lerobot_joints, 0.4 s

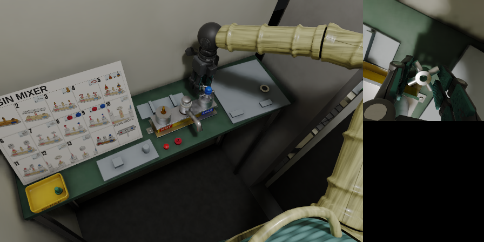R joints 138 30 39 100 -51 -67 25, 753 -175 58, 0 0 -100, 31 -95 0, 46. Torso joints 464. Base. Camera 147 155 832, 50 -22 -84, -29 -95 8
{"j1.pos": 137.7, "j2.pos": 30.0, "j3.pos": 39.4, "j4.pos": 99.6, "j5.pos": -50.5, "j6.pos": -67.2, "j7.pos": 24.6, "grip.pos": 41, "t1.pos": 464.4, "forward.pos": 0.0, "left.pos": 0.0, "turn_left.pos": 0.0}

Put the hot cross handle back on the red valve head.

{"j1.pos": 137.8, "j2.pos": 33.0, "j3.pos": 50.4, "j4.pos": 96.1, "j5.pos": -51.8, "j6.pos": -79.4, "j7.pos": -15.1, "grip.pos": 33, "t1.pos": 464.0, "forward.pos": 0.0, "left.pos": 0.0, "turn_left.pos": 0.0}
